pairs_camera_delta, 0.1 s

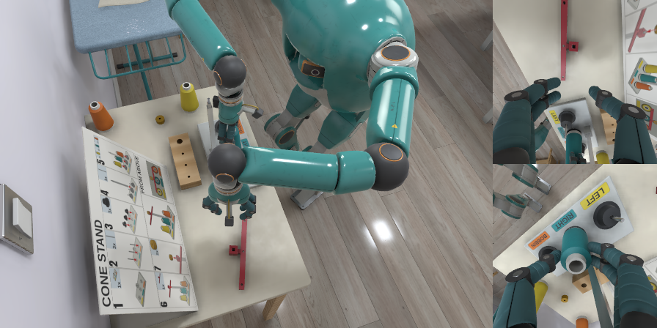R -41 -89 1024, -2 49 87, -27 83 -48, 37, tips 0 -27 145, 12 26 146, -12 27 146. L -38 114 892, -1 50 87, -100 -2 0, 42, tips 0 30 145, 12 -29 147, -12 -29 147. Base. Camera 964, 2 -49 -87

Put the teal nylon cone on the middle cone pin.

R: position x=+0 y=+3 z=+6 grip=-14 thumb thumb_x=+0 thumb_y=+12 thumb_z=-3 index index_x=+0 index_y=-9 index_z=-2 middle middle_x=+0 middle_y=-10 middle_z=-2 | L: position x=+0 y=+0 z=+0 grip=-1 thumb thumb_x=+0 thumb_y=+0 thumb_z=+0 index index_x=+0 index_y=+0 index_z=+0 middle middle_x=+0 middle_y=+0 middle_z=+0 | base forward=+0 left=+0 turn_left=+0.0
